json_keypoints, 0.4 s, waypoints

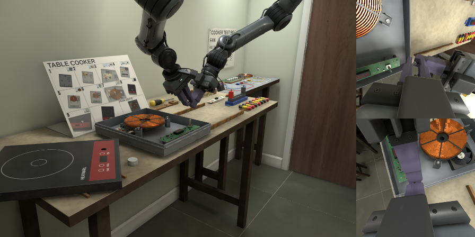R 346 133 910, 2 64 -77, 100 -2 1, 2. L 348 158 928, -1 -57 -82, -1 -82 57, 18. Base. Camera -396 927 1195, 68 -66 -30, -69 -72 2
{"right": {"points": [343.9, 56.2, 1002.5, 334.7, 133.2, 910.2, 357.1, 132.8, 910.4]}, "left": {"points": [349.0, 226.8, 1026.2, 348.0, 142.8, 938.5, 348.4, 173.9, 916.9]}, "base": [0.0, 0.0, 0.000]}

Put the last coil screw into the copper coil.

{"right": {"points": [345.3, 56.1, 1002.6, 336.6, 133.4, 910.7, 356.6, 133.1, 910.7]}, "left": {"points": [348.5, 224.9, 1024.4, 347.7, 148.1, 931.6, 348.0, 164.6, 920.1]}}
